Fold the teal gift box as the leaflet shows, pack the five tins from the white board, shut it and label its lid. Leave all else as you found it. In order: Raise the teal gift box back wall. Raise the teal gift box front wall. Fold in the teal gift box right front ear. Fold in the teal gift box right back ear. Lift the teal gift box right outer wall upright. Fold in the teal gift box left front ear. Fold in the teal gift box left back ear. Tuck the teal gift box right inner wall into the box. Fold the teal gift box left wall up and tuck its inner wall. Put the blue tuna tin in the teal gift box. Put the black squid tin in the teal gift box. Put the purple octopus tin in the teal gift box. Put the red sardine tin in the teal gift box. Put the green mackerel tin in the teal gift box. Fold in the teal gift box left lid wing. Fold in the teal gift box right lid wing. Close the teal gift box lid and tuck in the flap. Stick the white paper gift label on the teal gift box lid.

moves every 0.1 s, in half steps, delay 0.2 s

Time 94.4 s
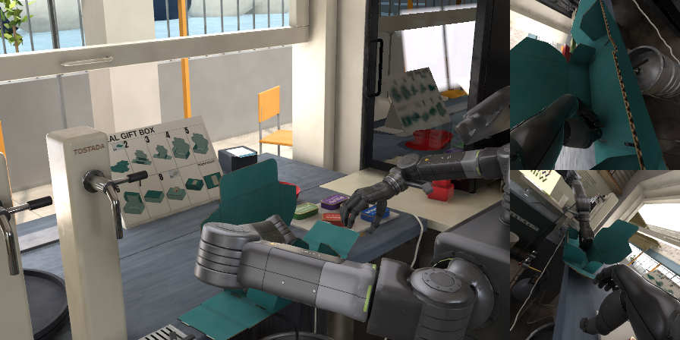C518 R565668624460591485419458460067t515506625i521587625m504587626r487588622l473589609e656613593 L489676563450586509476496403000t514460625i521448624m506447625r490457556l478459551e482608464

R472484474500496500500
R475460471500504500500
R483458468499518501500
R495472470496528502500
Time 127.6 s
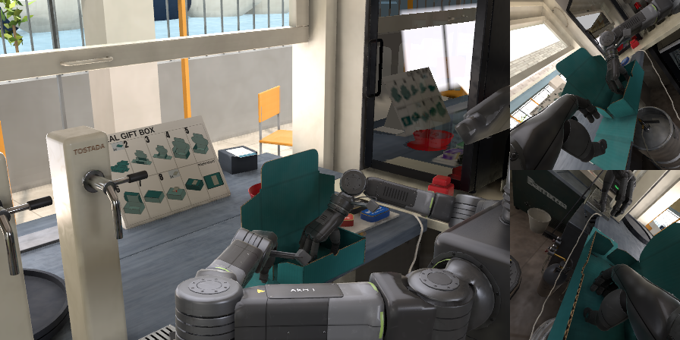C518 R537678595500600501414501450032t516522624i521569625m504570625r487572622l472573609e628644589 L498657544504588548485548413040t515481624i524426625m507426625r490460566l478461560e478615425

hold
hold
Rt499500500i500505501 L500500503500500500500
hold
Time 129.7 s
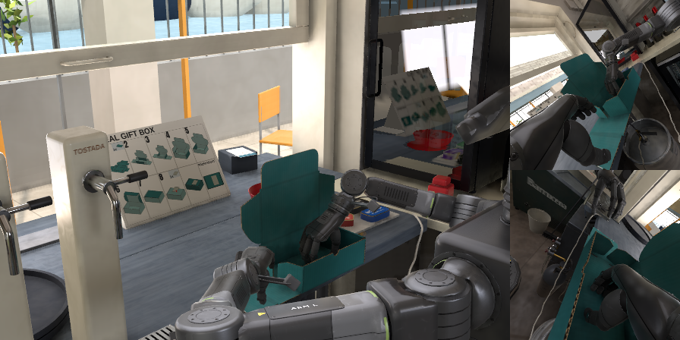C518 R537678595500600500414500449034t515522624i521570625m504572625r487572622l472573609e628644589 L498665543514582555481557420072t515496624i521411626m504409625r488410622l472408608e479626421

L499548501510508498500t500499500i500499500r499500500
L499544501i500501500m500502500
Rt501502500i500504501 L500540503r499500500
Rt501506500i500499500m500498500 L499536507r500501500
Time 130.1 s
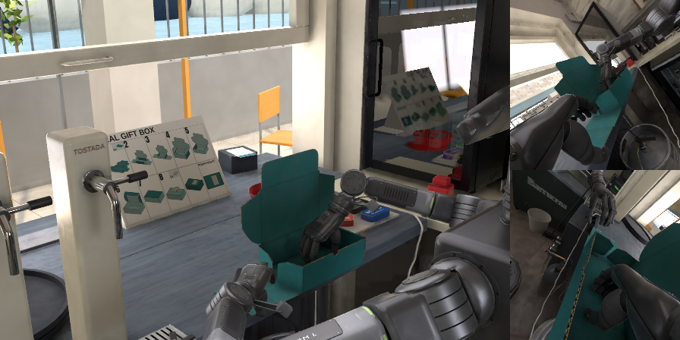C518 R537678595500600500414500449034t515522624i521570625m504572625r487572622l472573609e628644589 L498674543518579559477562425068t515493624i521411626m504410625r487411622l472410609e482643420

Rt501510498i500496499m500497499 L494522519
L487508532
Rt501508499i500497500 L483498539e494502538
Rt500500501i500500501m500500501 L486494536
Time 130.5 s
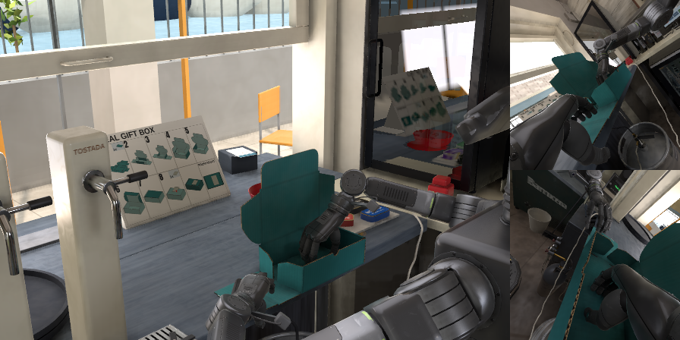C518 R536679595500600501414501449025t515528623i521568624m504569624r487572622l472573609e628644589 L497679546518579559477562425067t515494624i521412626m504412625r487412622l472410609e483647424

Rt499492502i500504502m500503502 L494484521
Rt499491502i500505502m500503501 L499474510497500500500
Rt499489502i500506502 L502466504494500503500
Rt500490501i500506501 L503464506493500505500t498498500
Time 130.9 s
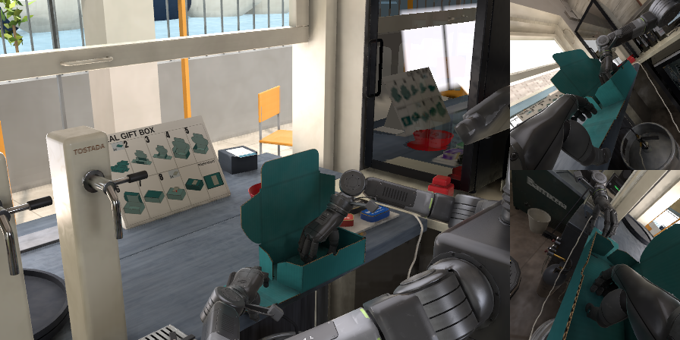C518 R536678595500600500414500450026t515528624i521567625m504569625r487572622l472573609e628644589 L495677551518579559477561424069t516496624i521412626m504412625r487412622l472410609e482645428

Rt500491501i501507501 L505460507492500503500
Rt500492500 L506460508492500503500t498497500
Rt500492500i501507501 L509458511490500502500
Ri501508501 L512458511489500503500e488442519
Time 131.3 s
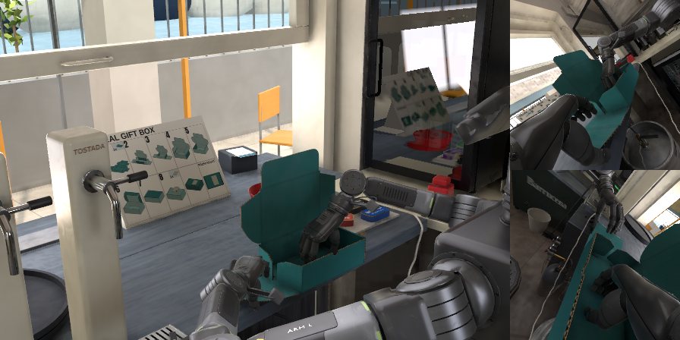C518 R536678595500600501414501450032t515523624i521568625m504571625r487572622l472573609e628644589 L495670551516582554476557421069t516495624i521412626m504412625r487412622l472410609e479636430

Rt500496501 L513456515489502503500t497497501e490440523
Rt500499501 L515458516490502505500e493442526
Rt500500501i501508502m499499501 L516460521490500505500
L518464519492500503500
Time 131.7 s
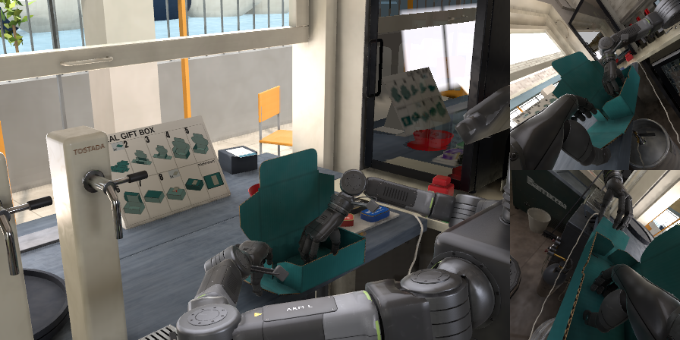C518 R536678595500600501414501450038t515519624i521571625m504572625r487572622l472573609e628644589 L497662554515586548475551418068t515495625i521412626m504412625r487412622l472410609e477625435

Rt500501500 L510476512t498496500
Rm500499500 L504490504
Rt500502500 L500496500499500501500t498496499
Rt500502500
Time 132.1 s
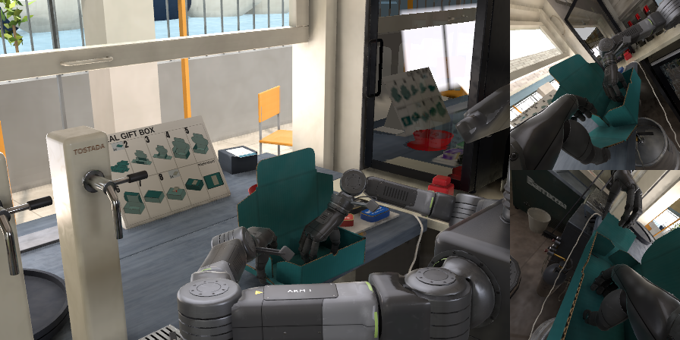C518 R537678595500600501414500450037t515519625i521571626m504572626r487572622l472573609e628644589 L500658556514588545474547416068t515495625i521412626m504412625r487412622l472410609e477619438

Rt500503500 Lt499496499
Rt500504500m500499500
L509488508497502500500t500498500
Rt501504499i501505500 L516474521493506502500
Rt501505499m500501500 L523464532489506503500
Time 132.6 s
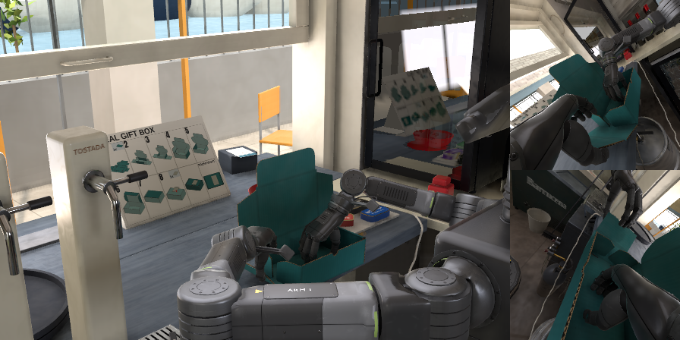C518 R537678595500600501414500450036t515520625i521572626m504571626r487572622l472573609e628644589 L499658556513588545474547415066t514492624i521412626m504412625r487412622l472410609e477619439

L523464537487502505500t501499501
Ri500504501 L526468537489500503500
Rt500505499 L527472536492500503500e510460548
Ri500503501 L530474536t501498500
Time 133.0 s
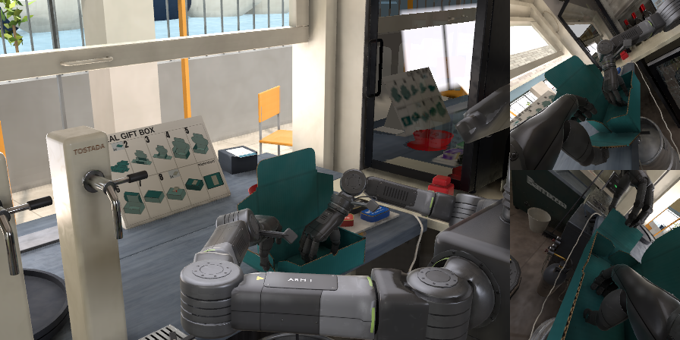C518 R537678595500600501414501450035t515521624i521573625m504571625r487572622l472573609e628644589 L503652562513592538471540413067t514494624i521412626m504412625r487412622l472410609e478612448

Ri500503501 L531474534t501498500
Rm501501500 L534476534t501498500
Rt500498500 L535482533t501498500
Rt500497501i501503501 L539488531
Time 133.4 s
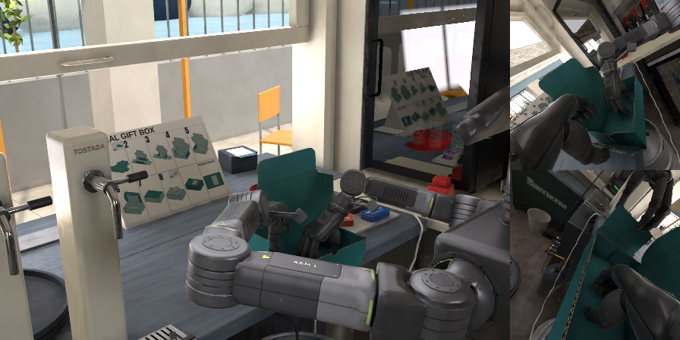C518 R537678595500600500414500450030t515526624i521571625m504570625r487572622l472573609e628644589 L509647569512593535470537412067t514494625i521412626m504412625r487412622l472410609e480607456

Rm500501500 L541490532t501498500e516478539
L531492523e512480528
hold
Rt500497500
